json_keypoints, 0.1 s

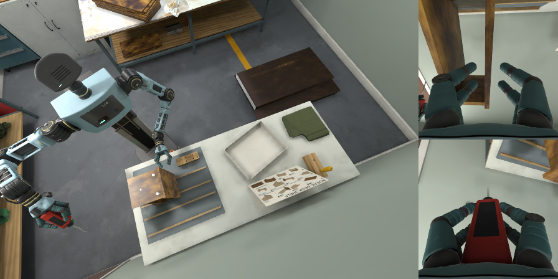R 462 -440 511, 74 -6 -67, 8 100 0, 35, tips 19 -27 129, 19 24 130, -19 25 130, -19 -24 130. L 467 40 200, 92 -40 0, 40 91 3, 38, tips 19 27 131, 19 -27 131, -19 -27 131, -19 27 131. Base. Camera 876 147 1335, -27 20 -94, 67 74 -4
{"right": {"points": [373.1, -432.0, 591.2, 459.7, -466.9, 511.0, 464.4, -412.2, 511.0], "thumb": [18.7, -26.8, 128.8], "index": [18.6, 24.3, 129.5], "middle": [-18.6, 24.8, 130.0], "ring": [-18.6, -24.0, 129.7]}, "left": {"points": [357.3, 88.5, 199.9, 478.9, 66.7, 200.5, 455.5, 13.5, 198.7], "thumb": [18.7, 27.1, 131.2], "index": [18.6, -27.2, 131.2], "middle": [-18.6, -27.2, 131.2], "ring": [-18.6, 26.7, 131.4]}, "base": [0.0, 0.0, 0.000]}

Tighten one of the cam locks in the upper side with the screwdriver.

{"right": {"points": [373.5, -432.1, 591.6, 460.8, -459.4, 511.4, 464.1, -419.7, 511.4], "thumb": [18.5, 4.2, 114.9], "index": [17.6, -20.8, 101.4], "middle": [-19.6, -19.2, 103.0], "ring": [-17.6, 19.9, 101.7]}, "left": {"points": [374.2, 80.9, 194.3, 495.8, 59.5, 195.0, 472.4, 6.0, 191.8], "thumb": [18.7, 27.6, 131.1], "index": [18.6, -27.3, 131.1]}}
